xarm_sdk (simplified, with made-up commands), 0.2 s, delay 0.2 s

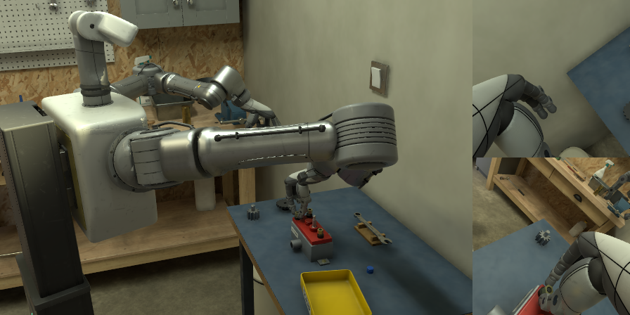R 499 -172 83, 0 0 -100, 5 100 0, 3, tips 16 36 134, 17 64 136, 7 47 80, -11 44 71. L 604 126 183, 0 0 -100, -95 31 0, 67, tips 12 -9 134, 26 -92 136, 6 -93 136, -11 -44 71. Base. Camera -232 -1016 692, 50 78 -37, 83 -55 -4
right.set_servo_cartesian([499.3, -171.7, 83.5, 179.8, -0.1, 177.0])
right.set_gripper_position(25)
right.move_thumb(16.2, 36.3, 134.2)
right.move_index(17.0, 64.4, 135.6)
right.move_middle(7.0, 46.8, 79.7)
right.move_ring(-10.7, 43.5, 71.1)
left.set_servo_cartesian([604.1, 126.4, 183.0, 179.9, 0.0, -108.1])
left.set_gripper_position(548)
left.move_thumb(11.8, -9.3, 134.0)
left.move_index(26.1, -91.9, 135.8)
left.move_middle(6.5, -92.7, 135.7)
left.move_ring(-10.9, -43.7, 71.1)
base.move(0.0, 0.0, 0.0)

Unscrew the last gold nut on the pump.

right.set_servo_cartesian([499.7, -171.9, 82.8, 179.8, 0.4, 183.4])
right.set_gripper_position(0)
right.move_thumb(18.3, 56.2, 126.8)
right.move_index(20.9, 43.3, 127.2)
right.move_middle(7.0, 46.8, 76.8)
right.move_ring(-10.7, 43.5, 68.6)
left.set_servo_cartesian([605.5, 126.8, 182.1, 179.8, 0.1, -108.1])
left.set_gripper_position(547)
left.move_thumb(12.3, -9.0, 134.0)
left.move_index(26.1, -92.1, 135.8)
left.move_middle(6.5, -92.8, 135.7)
left.move_ring(-10.9, -43.9, 70.8)
